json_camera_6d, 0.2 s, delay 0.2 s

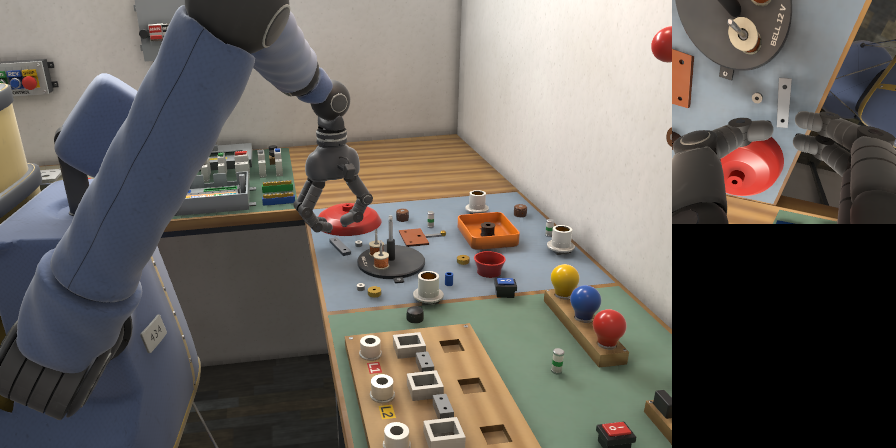R -2 5 1311, 3 92 39, -93 17 -33, 24, tips 0 -24 159, 15 22 160, -15 22 160. Base. Camera 571, -4 -92 -40
{"arm": {"position": [-0.002, 0.005, 1.311], "rotation": [0.373, 0.347, -0.860, -0.927, 0.174, -0.332], "gripper": 0.024, "thumb": [0.000, -0.024, 0.159], "index": [0.015, 0.022, 0.160], "middle": [-0.015, 0.022, 0.160]}, "base": [0.000, 0.000, 0.000]}

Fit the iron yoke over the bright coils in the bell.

{"arm": {"position": [-0.001, 0.018, 1.317], "rotation": [0.372, 0.350, -0.860, -0.927, 0.175, -0.330], "gripper": 0.024, "thumb": [0.000, -0.024, 0.159], "index": [0.015, 0.022, 0.160], "middle": [-0.015, 0.023, 0.160]}, "base": [0.000, 0.000, 0.000]}
